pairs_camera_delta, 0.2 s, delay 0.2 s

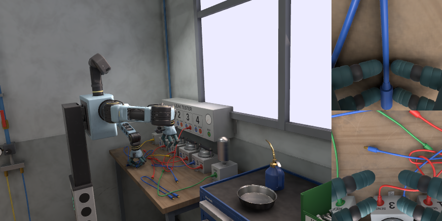R 28 218 1502, 7 98 17, -43 -12 89, 23, tips 18 -20 109, 19 20 109, -19 20 109, -19 -20 109. L -197 399 1775, 8 98 19, 97 -3 -24, 8, tips 19 12 109, 19 -12 109, -19 -14 108, -19 14 108. Base. Camera 674, -7 -98 -17

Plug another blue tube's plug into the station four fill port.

R: position x=+0 y=+0 z=+0 grip=-1 thumb thumb_x=+0 thumb_y=+0 thumb_z=+0 index index_x=+0 index_y=+1 index_z=+0 middle middle_x=+0 middle_y=+0 middle_z=+0 ring ring_x=+0 ring_y=+0 ring_z=+0 | L: position x=+0 y=+4 z=+1 rotation rx=+0.1 ry=+0.1 rz=+0.1 grip=-8 thumb thumb_x=+0 thumb_y=-6 thumb_z=+0 index index_x=+0 index_y=+6 index_z=+0 middle middle_x=+0 middle_y=-2 middle_z=+1 ring ring_x=+0 ring_y=+2 ring_z=+1 | base forward=+0 left=+0 turn_left=+0.0
